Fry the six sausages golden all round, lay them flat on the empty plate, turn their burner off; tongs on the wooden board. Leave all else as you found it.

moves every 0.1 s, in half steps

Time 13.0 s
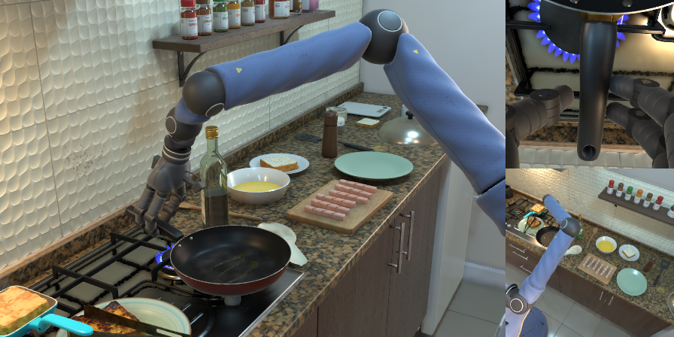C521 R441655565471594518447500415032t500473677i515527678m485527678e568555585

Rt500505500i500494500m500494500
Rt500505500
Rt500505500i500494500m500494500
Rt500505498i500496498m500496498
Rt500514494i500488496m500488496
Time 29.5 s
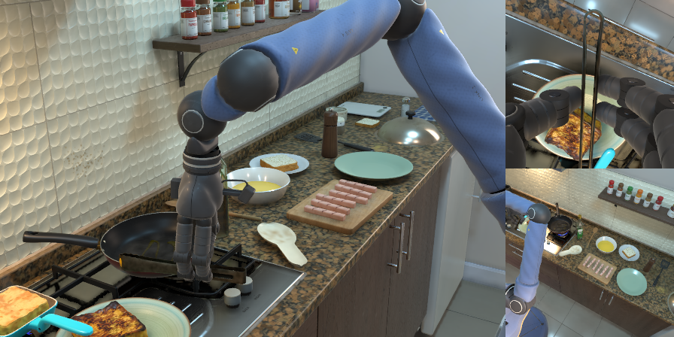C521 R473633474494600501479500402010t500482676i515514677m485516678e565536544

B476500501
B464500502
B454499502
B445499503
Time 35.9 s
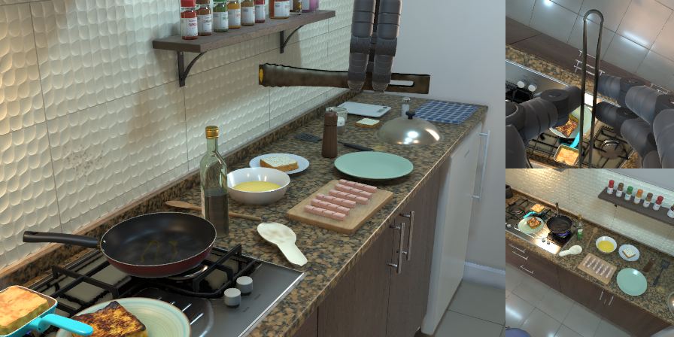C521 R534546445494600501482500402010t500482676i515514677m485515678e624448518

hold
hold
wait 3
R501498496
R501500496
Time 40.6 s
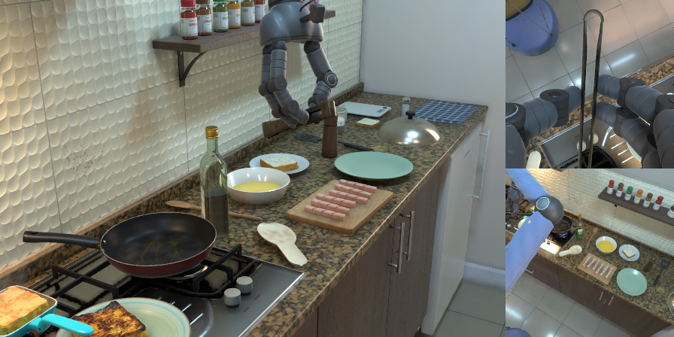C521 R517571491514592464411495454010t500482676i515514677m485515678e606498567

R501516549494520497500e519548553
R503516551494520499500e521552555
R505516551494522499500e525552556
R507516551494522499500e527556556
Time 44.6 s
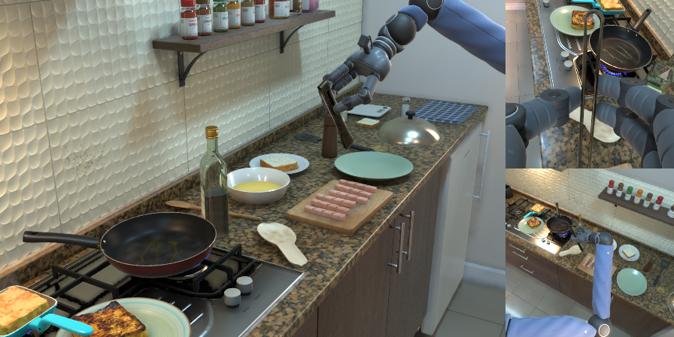C521 R545596595434557452436490576010t500482676i515514677m485515678e697596622

R514500518495516507500
R514500516497514508500
R514500514497514508500
R512500512497514506500
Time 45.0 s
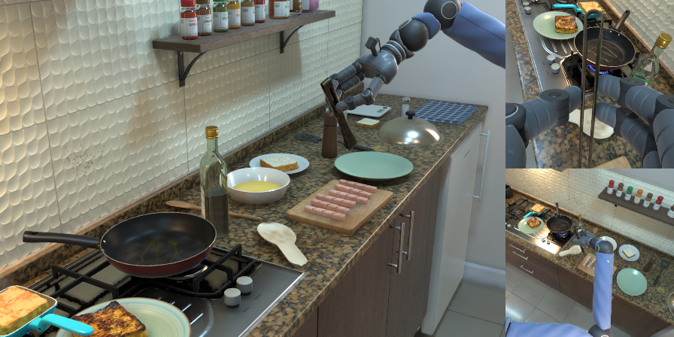C521 R547596599426552458446490583010t500482676i515514677m485515678e709597621

R512502512497512506500
R512500512497512506500e549496497
R513500510497512506500e551492497
R513498510497512506500e547492496
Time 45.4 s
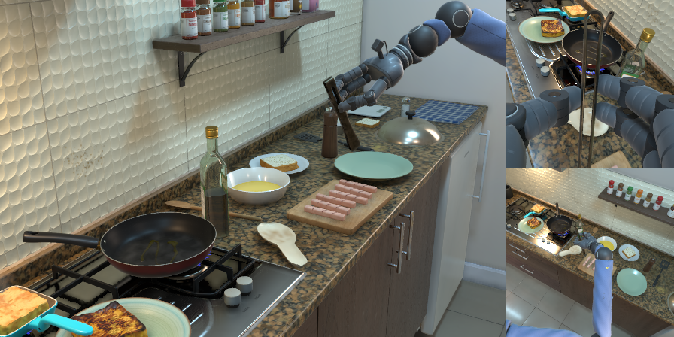C521 R550597602420548464454490588010t500482676i515514677m485515678e718596621

R511500508497512506500e547496494
R511500510499510506500e543490496
R511500508499510506500e543488496
R511498508497510506500e541486496
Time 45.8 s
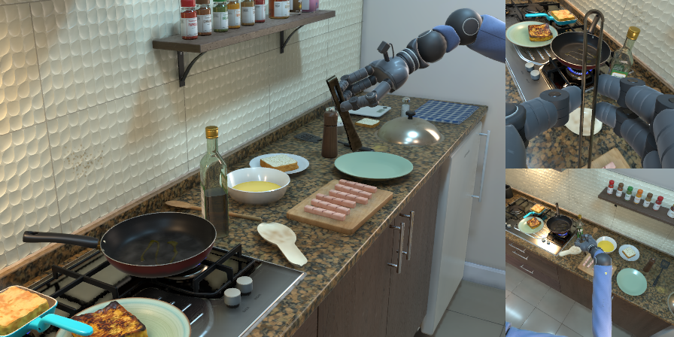C521 R552597605416544470462489592010t500482676i515514677m485515678e727594620

R511498508497510506500e539484495
R511496508499510506500e539484495
R511498506499508504500e535482497
R509498505499508504500e533482496
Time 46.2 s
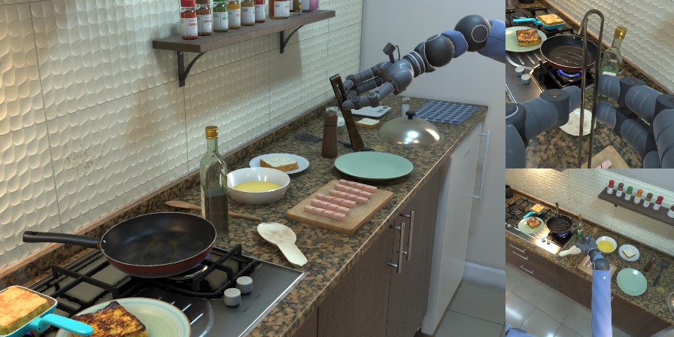C521 R554598607412541475468490594010t500482676i515514677m485515678e734590620

R507496505499508506500e529484496
R507496505499508506500e527486496
R508498503499506504500e521486497
R508496503499506504500
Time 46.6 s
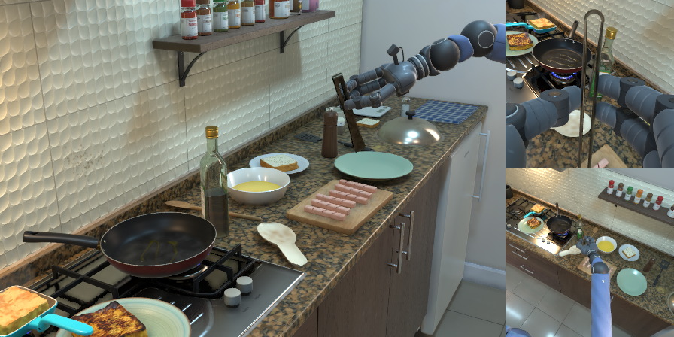C521 R555598609410538480474489596010t500482676i515514677m485515678e740586619

R508496503499506504500
R508498503500506502500e517494496
R508496503499506504500e515494496
R508496501499506504500e519498495
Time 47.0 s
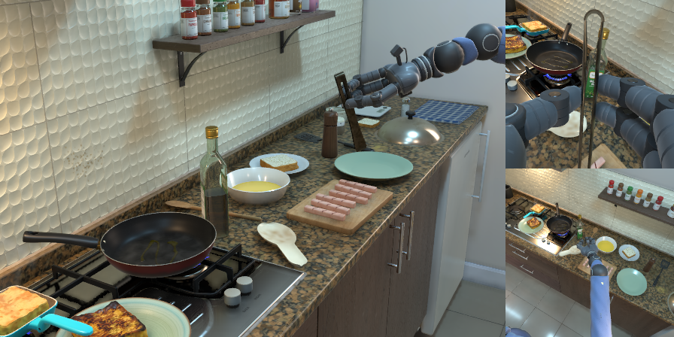C521 R556597611408535484479489597010t500482676i515514677m485515678e743584618

R508498501499506504500e517502494
R508496503499506504500e513508494
R508496503499506504500e513508494
R508496503502506502500e515508494
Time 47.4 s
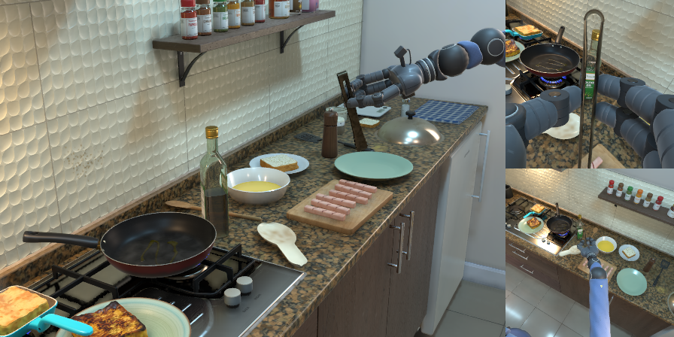C521 R558597612406533487483490598010t500482676i515514677m485515678e747584617

R508494503501506504500e511512493
R508494503499506504500e515516492
R510496503499506504500e513514492
R510496503499508504500e515512492
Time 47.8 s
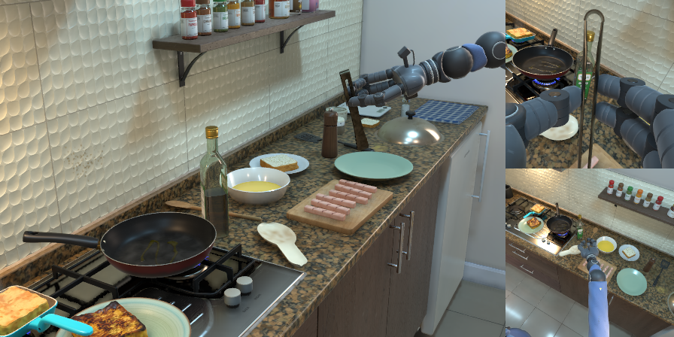C521 R559597613405531491487489599010t500482676i515514677m485515678e749585616

R510496503499508504500e515514492
R510494503499508504500e515514492
R510494503501508506500e517512490
R510494501501506506500e519510491
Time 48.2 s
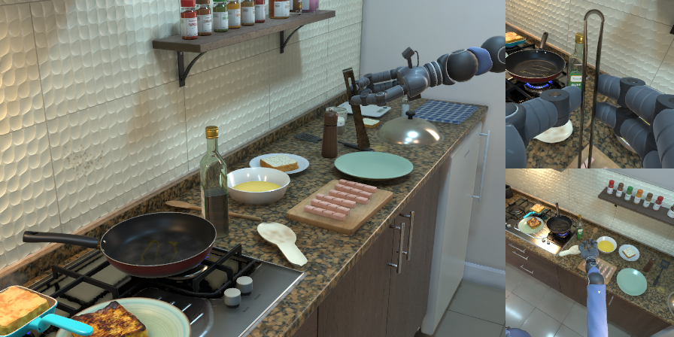C521 R561597615404527497494489599010t500482676i515514677m485515678e752586615

R510494501501506504500e515510492
R510494503499508504500e515510492
R510494503499508506500e515506492
R510492503501508506500e517504492
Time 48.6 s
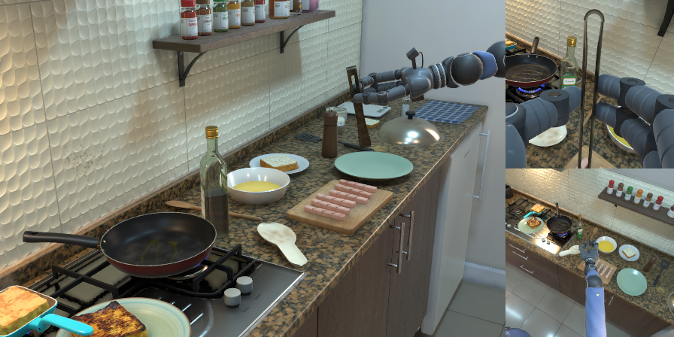C521 R563596616403523502499489599010t500482676i515514677m485515678e755587613

R510494501501506504500e517508492
R510494501501506504500e511502493
R510494501499506504500e515500494
R510494499499506504500e513500494
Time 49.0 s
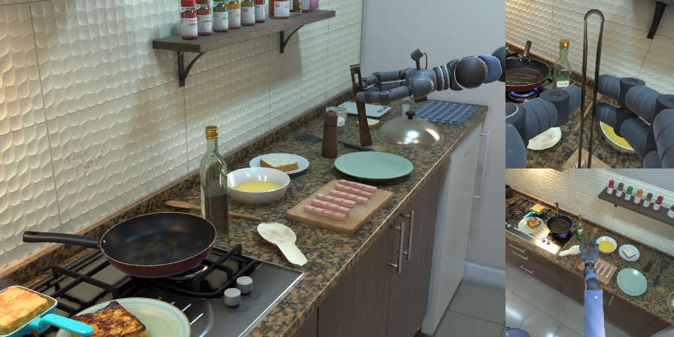C521 R564596617402521507504489599010t500482676i515514677m485515678e758586612

R508492499501506506500e513502494
R508492499501506504500e509498495
R508492499501506504500e511498495
R506494499501506504500e511500495
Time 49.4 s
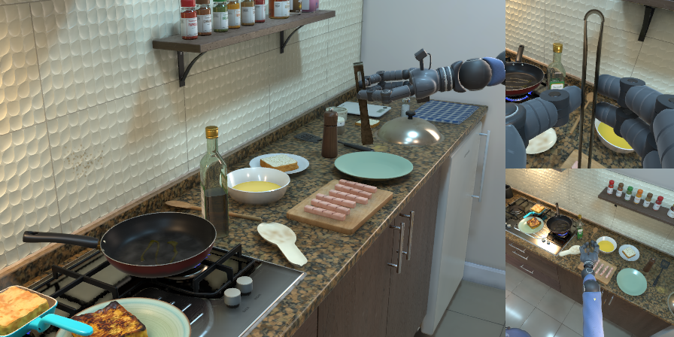C521 R566594618402518510509489599010t500482676i515514677m485515678e760585612

R506494499501506504500e511500495
R506492499499504504500e508492497
R506492499499504504500e510494497
R506494497501504504500e506496497
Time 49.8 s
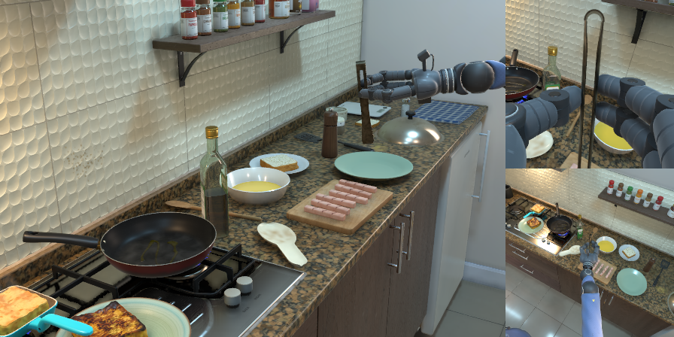C521 R567594619402514514513489599010t500482676i515514677m485515678e761584611

R506494497502504502500e508496497
R506494497502504502500e508496497
R505492497501504504500e508498497
R505494497e508498497
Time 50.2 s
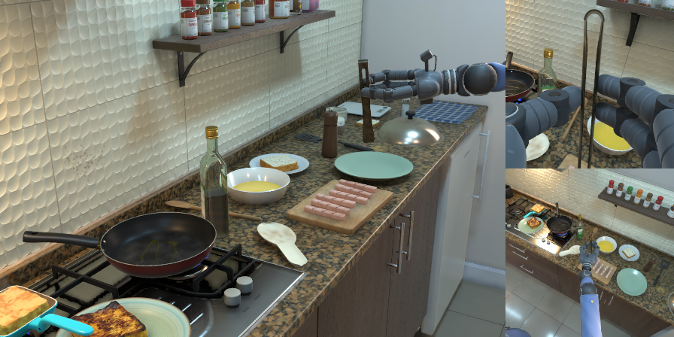C521 R568593619402512517516489598010t500482676i515514677m485515678e762582611

R505494497500502502500e504492499
R505494497500502502500e506492499
R505492497502504502500e508500497
R505496497502504502500e508502497
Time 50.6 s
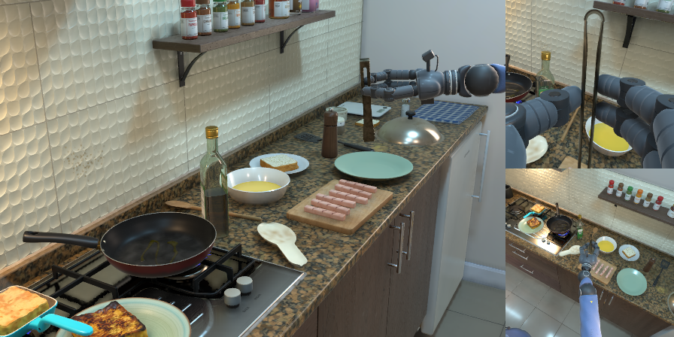C521 R569593619402511519518489598010t500482676i515514677m485515678e763581611

R505494497e504494499
R505494497500502502500e504494499
Re504496499
R503494494502502502500
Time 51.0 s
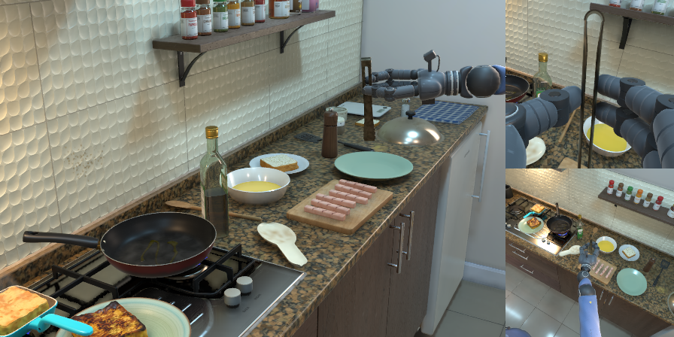C521 R569592619403510521520489597010t500482676i515514677m485515678e763579611

R503496494502502502500
R505496497500502502500e504496499
R505494497500502502500e504494499
Re504498499
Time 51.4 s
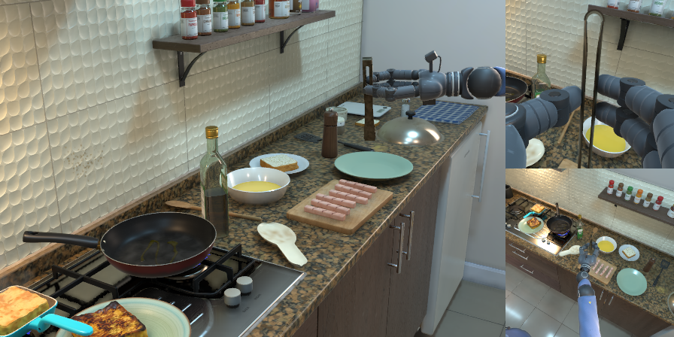C521 R570592619403508522521489597010t500482676i515514677m485515678e764578611

hold
R503496496502500502500
hold
R503496496500502502500e504498499
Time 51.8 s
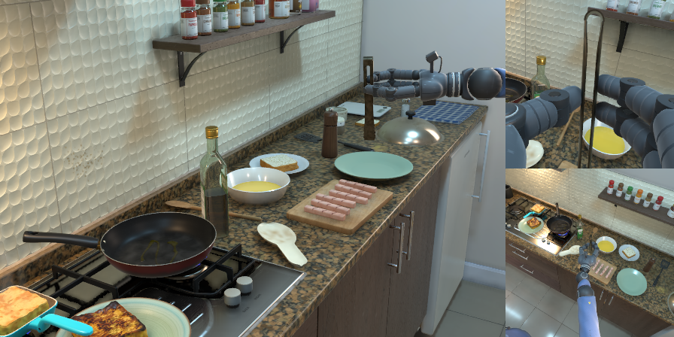C521 R570592618403507522521489597010t500482676i515514677m485515678e764578611

Re502492500
hold
R503496496
hold
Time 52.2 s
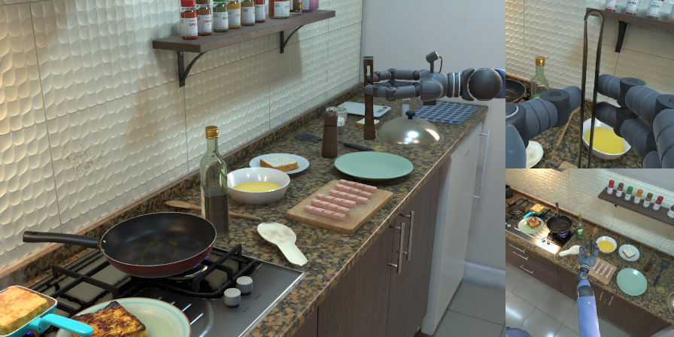C521 R570592618403507523522489597010t500482676i515514677m485515678e764577611

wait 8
R502494498
hold
hold
hold
Rt500513494i500490496m500489495
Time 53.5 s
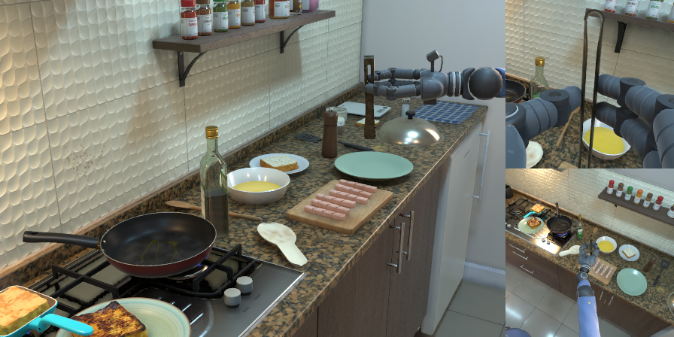C521 R571591619403507523522489597010t500482676i515514677m485515678e764577611

Re503512496
Rt500512495i500491497m500490496e505520495
Re503522494
R501496496e503524494
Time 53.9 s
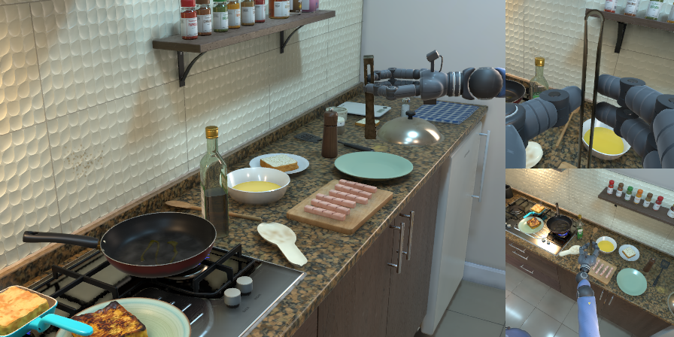C521 R571591619403506523522489597010t500482676i515514677m485515677e764580611

Rm500491497e503532492
Re505530493
Re505528493
R503498496e505532491
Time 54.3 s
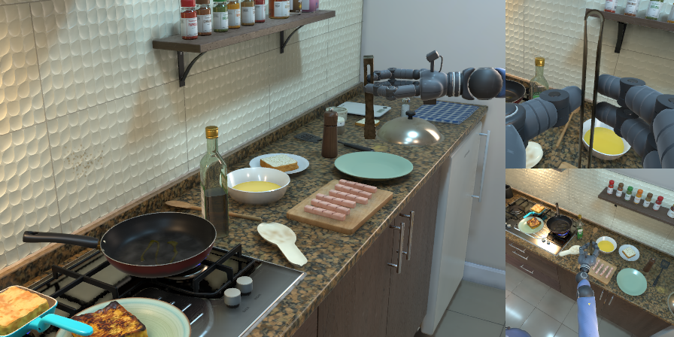C521 R570591619403506523523489597011t500482676i515514677m485515678e764585610

Re503532490
R501496496e501536490
Re499538490
Re502540488
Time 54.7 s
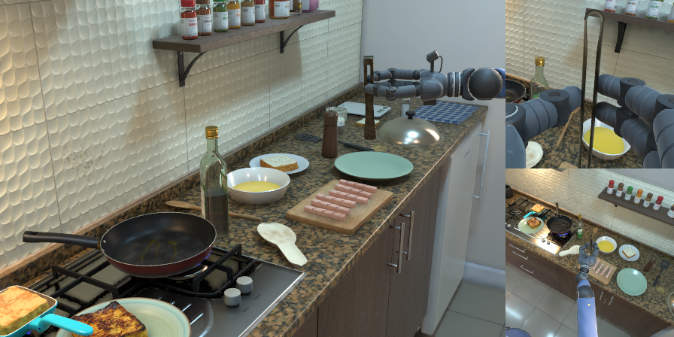C521 R570591619403506523523489597011t500482676i515514677m485515678e764592608

Re502542488
Re502546486
Re498546486
Re498546486
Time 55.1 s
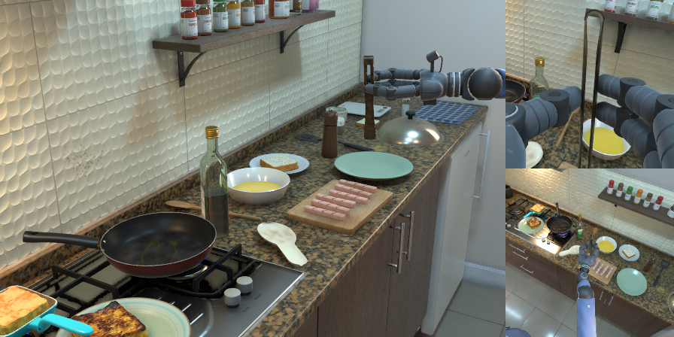C521 R571591619403506523523489597011t500482676i515514677m485515678e763600606

R501498496e496548485
Re494550483
Re494550483
Re492548483
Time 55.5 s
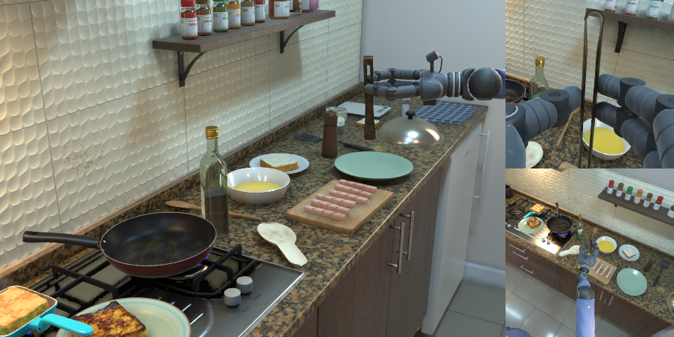C521 R570591619403506523523489597011t500482676i515514677m485515678e762610603

Re493552481
R501496496t500511496e489552480
Re489552480
Re487550480
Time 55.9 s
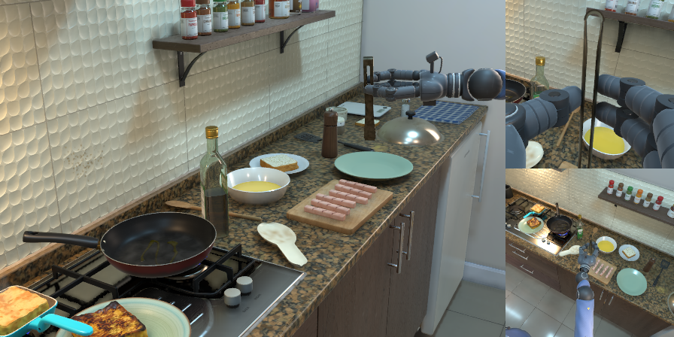C521 R570591619403506523523489597011t500482676i515514677m485515678e759620600

Re485548480
Re485550478
Rt500510496i500492497m500492497e483550477
R501502494500502502500t500505499i500496499m500496499
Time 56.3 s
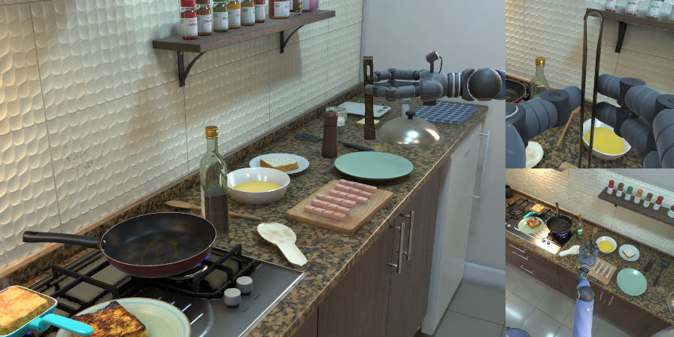C521 R570591619403506523523489597011t500482676i515514677m485515678e755631596

R501510490500504502500t500499500i500501500m500501500
R504524486498508502500t500498500i500502500m500502500
R506540483497510504500t500497500i500503500m500503500
R507550481497514506500t500499499i500502499m500501499
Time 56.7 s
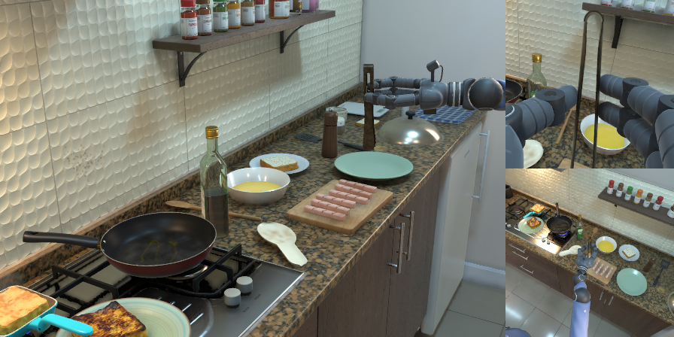C521 R571597617404505528528491596020t500477677i515518678m485520679e754639590

R505556480497516506500
R505558478497516508500t500503498
R505558478497516508500
R505558478497516506500t500505499m500496499
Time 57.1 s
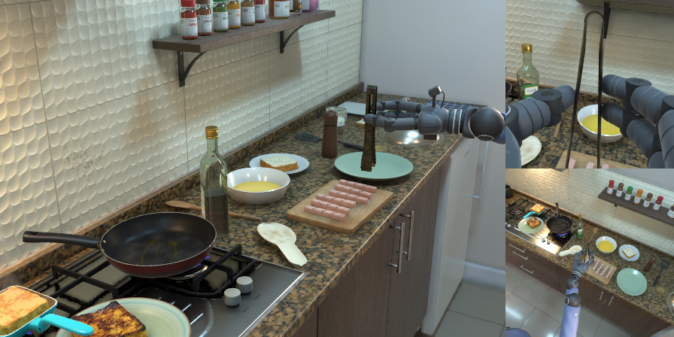C521 R572610614408501539539495592024t500475677i515520677m485522678e751659573

R505558478497516506500t500503499i500501500m500497499
R505556478499516506500t500506498i500498499m500495498e481576404
R505552480499516506500t500509497i500494499m500492498e480568408
R504540484497512506500t500510497i500493498m500491497
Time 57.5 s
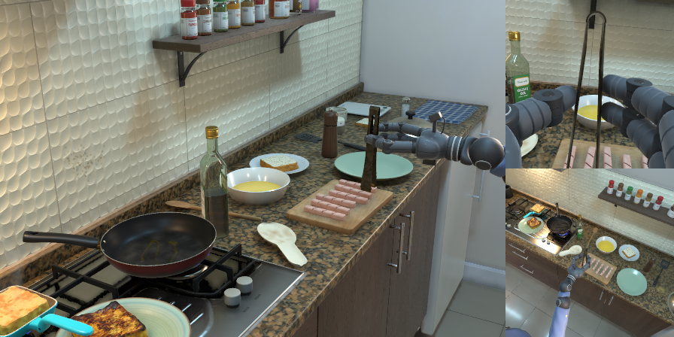C521 R573621611412499548548497588023t500476676i515520677m485522678e747675553

R504526488497508504500
R503510492500504502500t500505498i500497499m500495498
Rt500502499i500498500m500497499
Rt500501500i500500501m500499500
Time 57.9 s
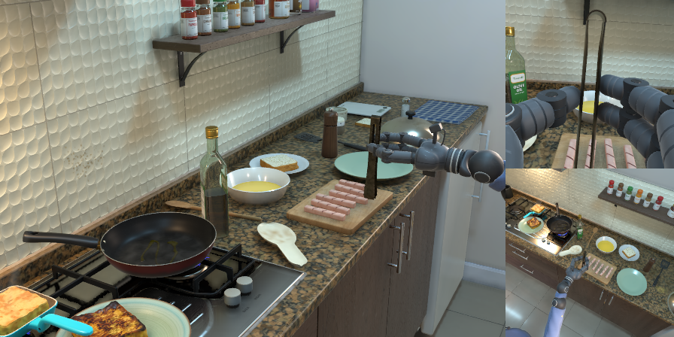C521 R574626609415497553553500585015t500480675i515517676m485518677e745680546

Rt500500501
Ri500499500m500499500
R498498498t500505498i500495498m500495499
R494500497t500511496i500492497m500491497
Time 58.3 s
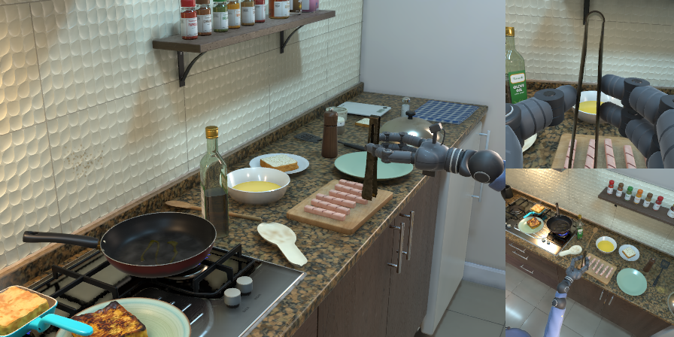C521 R573626609415497553553500585021t500477677i515519678m485520678e745680546

R486502496t500514494i500490496m500489496
R478504497t500512496
R474506496i500492498m500492498
R473506494i500493498m500493499
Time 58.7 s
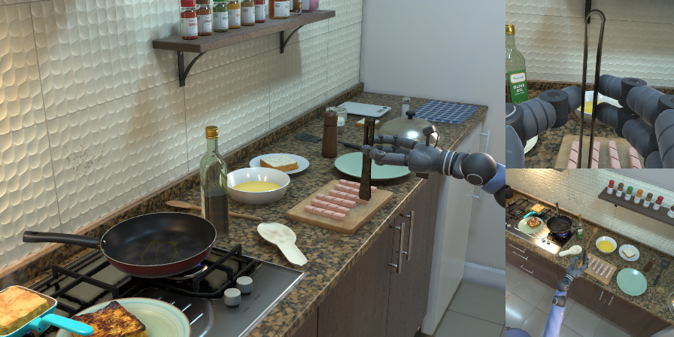C521 R570628609415497553553500585011t500482675i515515676m485516677e740682545

R475506494t500503499i500497499m500497499
R477506495t500500499i500501500m500501500
R477504495t500498500i500502500m500502500
R478504495m500501499
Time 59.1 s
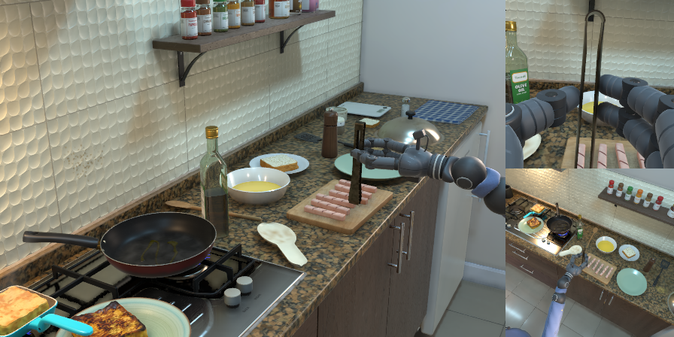C521 R563630609415497553553500585017t500479676i515517677m485519678e734684544

R484502498
R490502497t500503499
R495500495t500504499i500498499
Rt500505498m500496499
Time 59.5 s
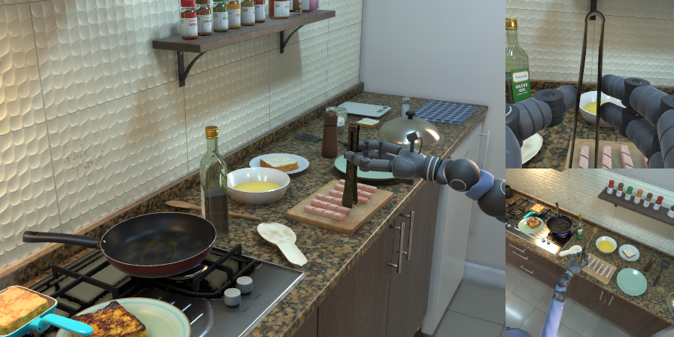C521 R560631609415497553553500585021t500477676i515519677m485521677e731685543

hold
Rt500506497i500497498m500495498
R502496498
Rt500506498m500494498
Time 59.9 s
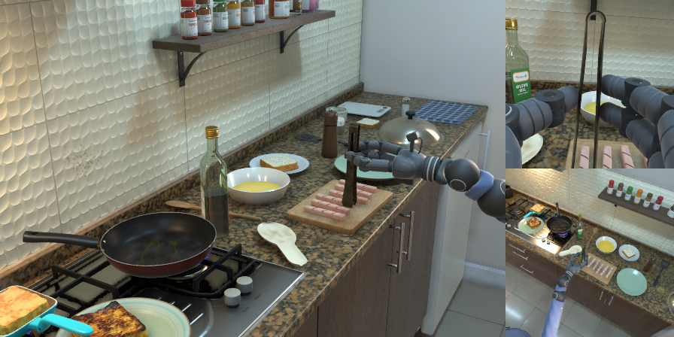C521 R560631609415497553553500585019t500478675i515518676m485520677e731685544

Rt500499500i500502501m500499500
R496498499t500500501i500501501
R487500504t500504499i500498500m500497499
R470506516500502500500t500510497i500494498m500493498e468502510
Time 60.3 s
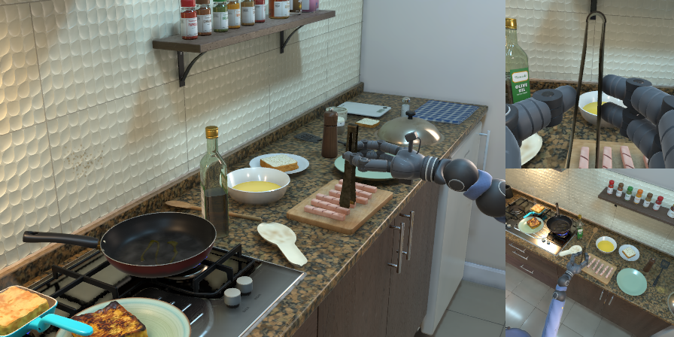C521 R559631609415497553553500585022t500476676i515520677m485522678e730685544

R454512526500504500500e450506509
R445516531500506500500t500507498i500495499e440506508
R445518531t500503500i500497500m500496500e441506506
R458520524500504500500t500500501i500499500m500498500e455504502
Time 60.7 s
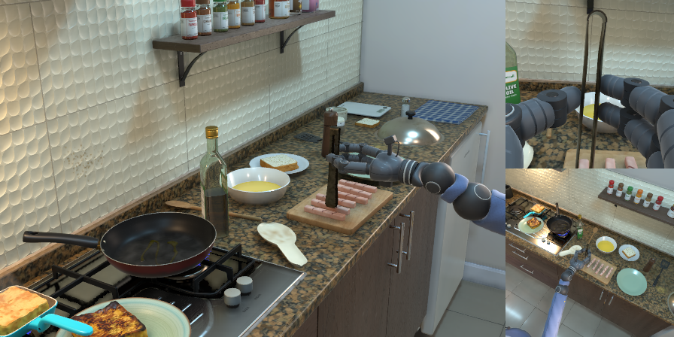C521 R548635616417497555555500583015t500481675i515518677m485519677e718687545

R476522515t500499500i500500501m500499500e474504498
R491522505i500501500m500499500e492504497
R498520498t500500499m500500499e501504494
R503516496t500501500m500499500e505502497
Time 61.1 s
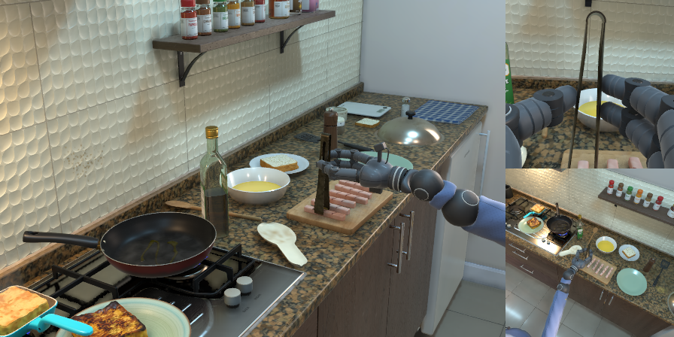C521 R544640619417497556556500583021t500477676i515519678m485521678e715688544

R503510496i500501500e504500499
Rt500504499i500499500m500496499e502498500
R500498498t500506498i500498499m500495498
Rt500505498
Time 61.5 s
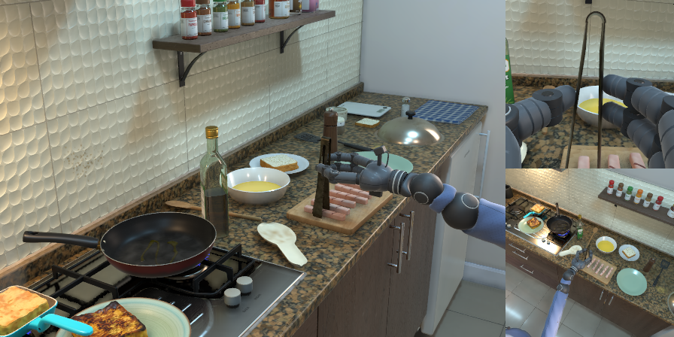C521 R544643619417497556556500583024t500476676i515521678m485523678e715688543

Rt500504499
Rt500504499i500498500
R501496496t500505499i500497500m500495499
hold
